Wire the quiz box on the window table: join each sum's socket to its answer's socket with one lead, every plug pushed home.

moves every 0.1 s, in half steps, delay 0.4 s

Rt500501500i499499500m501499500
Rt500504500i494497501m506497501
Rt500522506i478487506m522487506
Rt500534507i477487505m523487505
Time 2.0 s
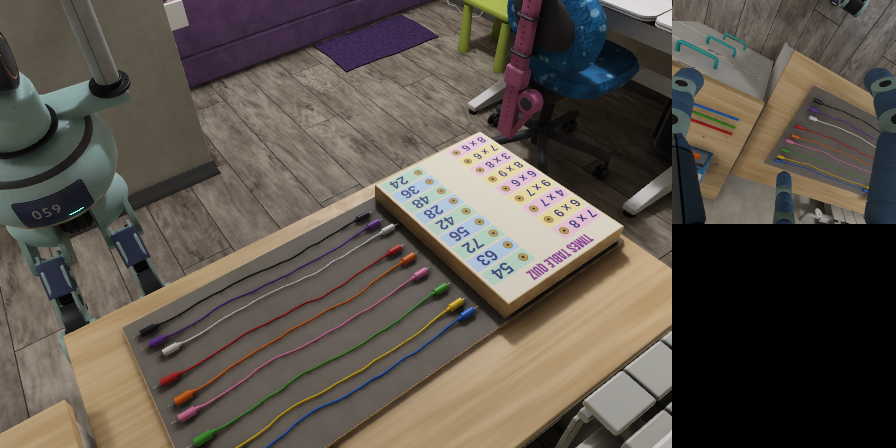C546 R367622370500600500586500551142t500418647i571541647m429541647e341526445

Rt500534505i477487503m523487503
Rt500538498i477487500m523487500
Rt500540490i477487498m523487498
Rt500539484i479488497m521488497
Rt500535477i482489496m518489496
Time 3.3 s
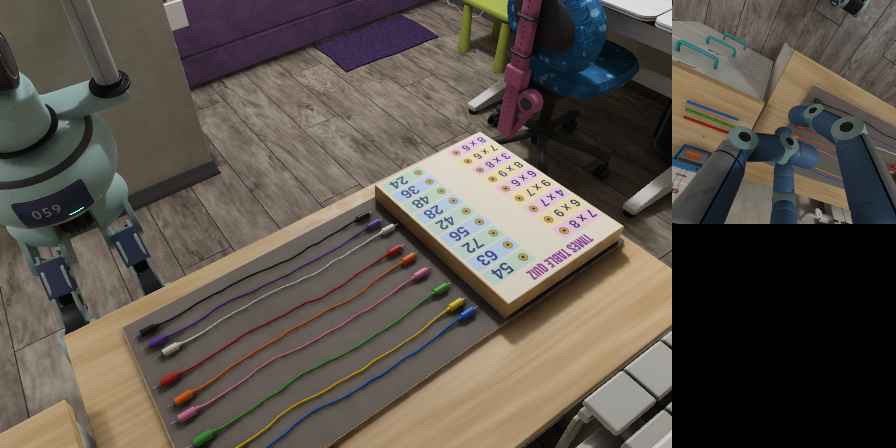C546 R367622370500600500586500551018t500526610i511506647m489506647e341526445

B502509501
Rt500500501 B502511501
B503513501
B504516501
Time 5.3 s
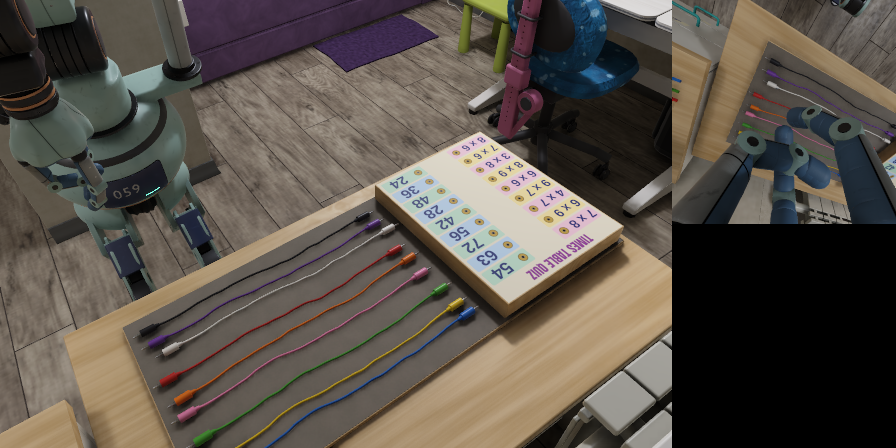C546 R412622385500600500585500553019t500528602i510506647m490506647e387526460

B508539502
B509539502
Rt500500501 B509539502
B508538502
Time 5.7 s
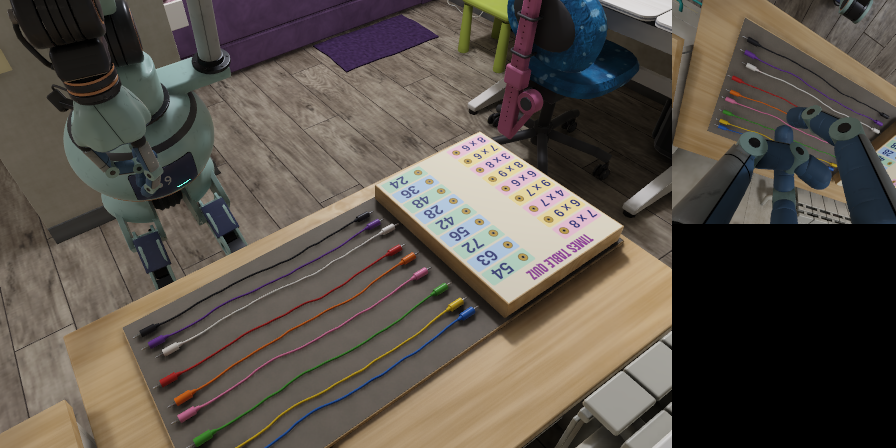C546 R430623391500600500585500553019t500528601i510506647m490506647e404526466

B508537502
B508537502
B508536502
Rt500500499 B508535502
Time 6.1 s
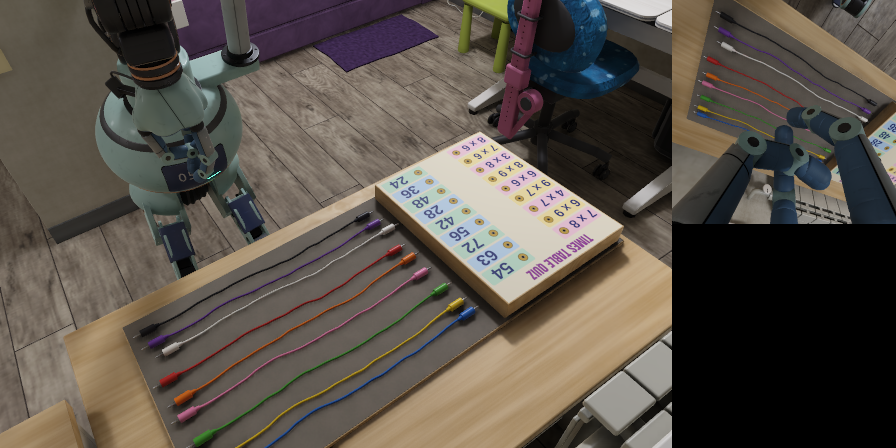C546 R447623397500600500584500554019t500528602i510506647m490506647e421526472

B507533502
B507530501
B506529501
B506527501
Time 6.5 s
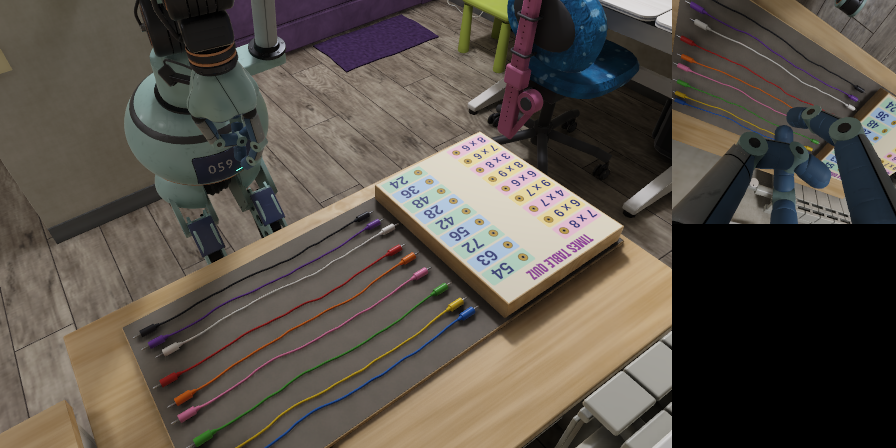C546 R463623403500600500584500554019t500528602i510506647m490506647e436526478

Rt500500501 B506525502
B505523502
B504520501
B504518501
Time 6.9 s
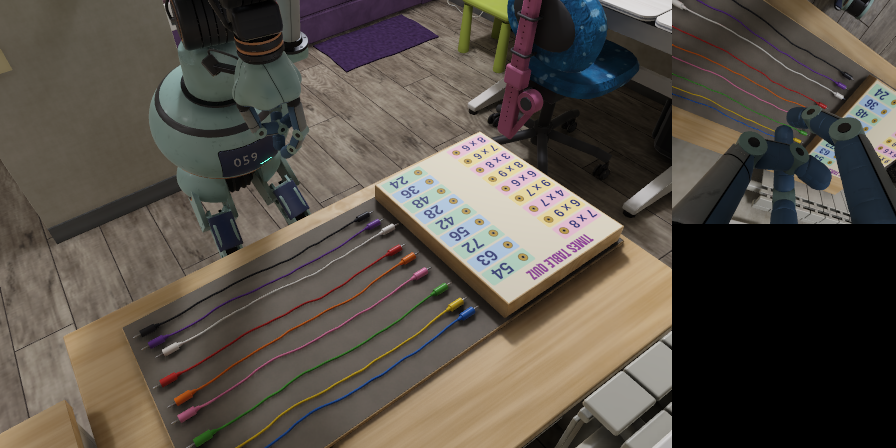C546 R476623408500600500584500554019t500528601i510506647m490506647e448526482

B504516501
Rt500500499 B503513501
B502510500
B502508500
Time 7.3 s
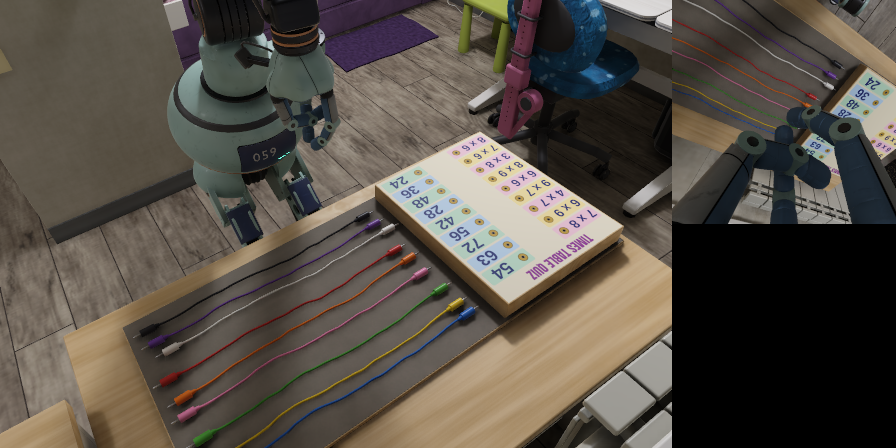C546 R485622412500600500584500555019t500528602i510506647m490506647e457526486

B501505500
hold
Rt500500501
hold
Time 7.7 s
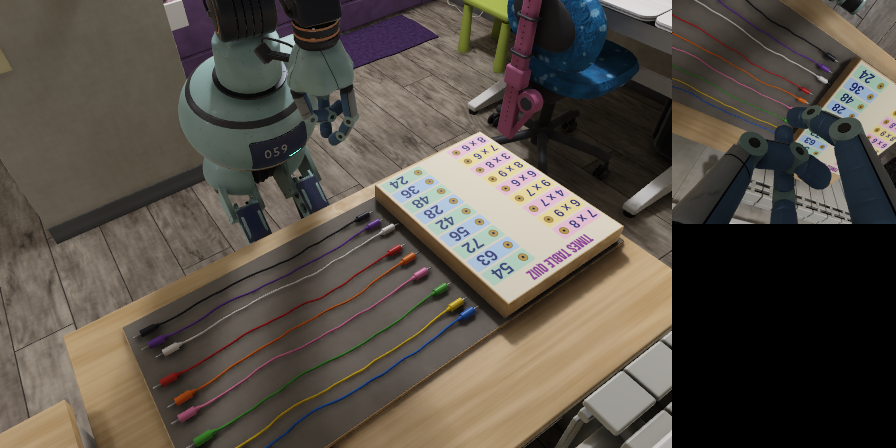C546 R491622413500600500584500555019t500528601i510506647m490506647e462526487

hold
hold
R500502500
R500514500t500500499e500512500
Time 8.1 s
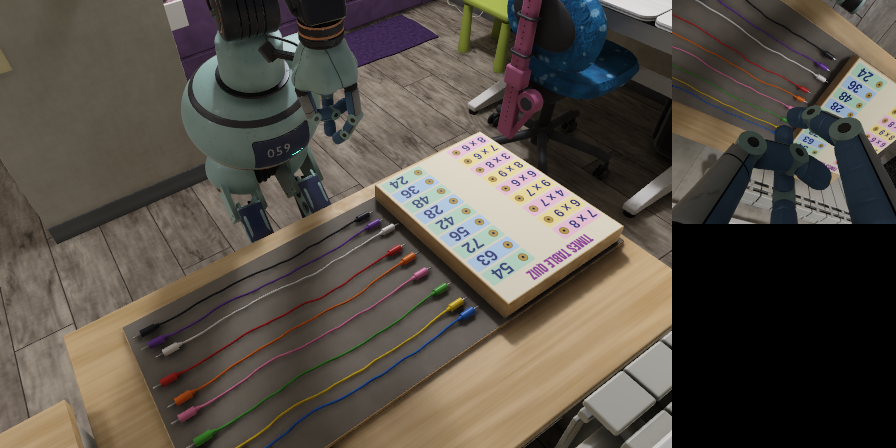C546 R491622414500600500584500555019t500528602i510506647m490506647e462526488

R500530500e500530500
R499544502e501542498
R500550500e503542497
R501552498e504542495
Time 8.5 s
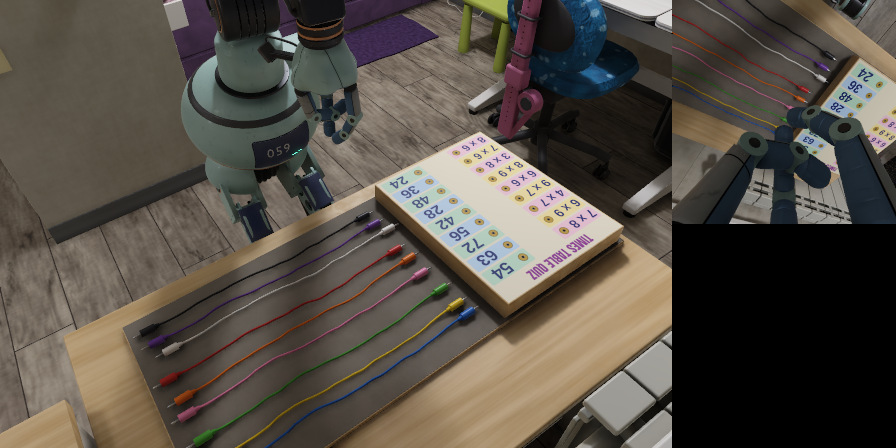C546 R492623414500600500584500555019t500528602i510506647m490506647e462527487

R501546498t500500501e503542497
R500540500e502540501
R500538500e502540501
R500534500e500540503
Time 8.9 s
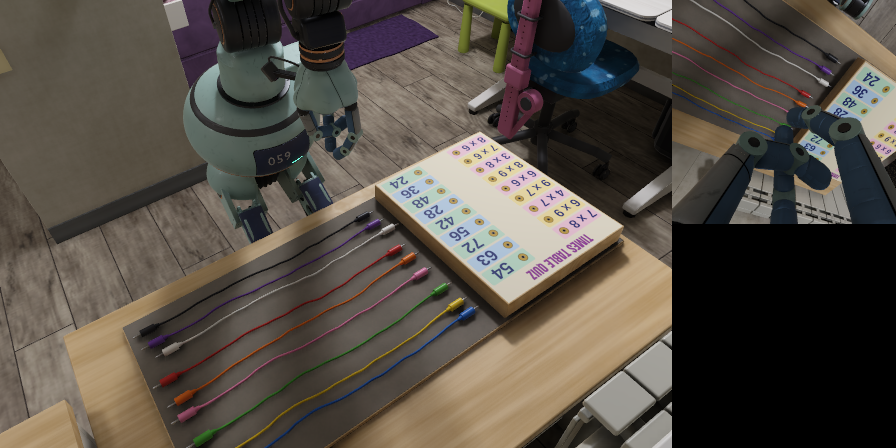C546 R492633414500600500584500555019t500528601i510506647m490506647e463536487

R500518500e499530507
R499502502t500500499
hold
hold
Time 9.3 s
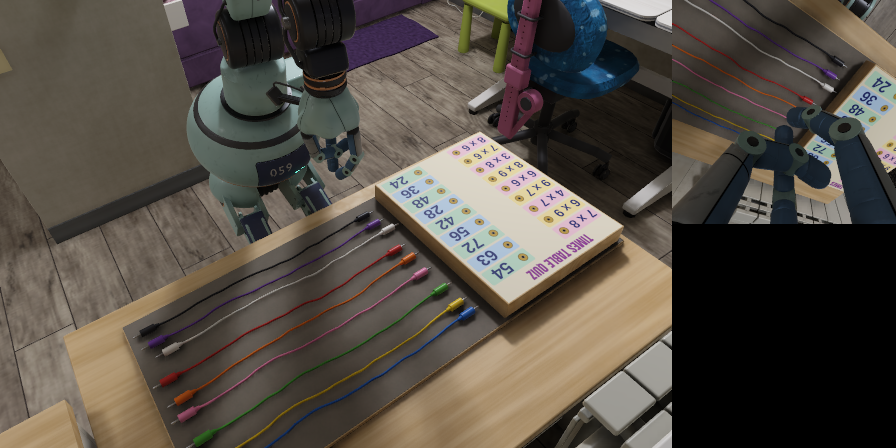C546 R492643414500600500584500555019t500528602i510506647m490506647e463545487

hold
R502502501500502500500
R504510511503516497500t500500501
R506520521505530494500
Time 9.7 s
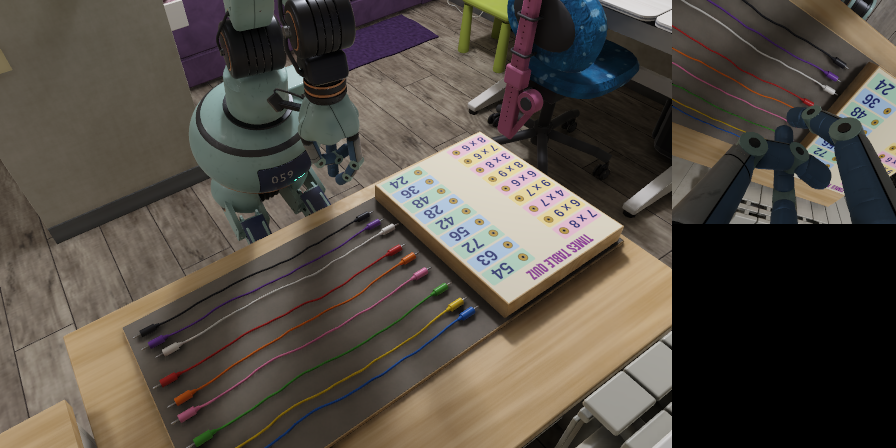C546 R492643414500600500584500555019t500528601i510506647m490506647e463546488

R505522522508542491500
R503520518510550490500
R501518514512552492500
R503518513512552492500t500500499
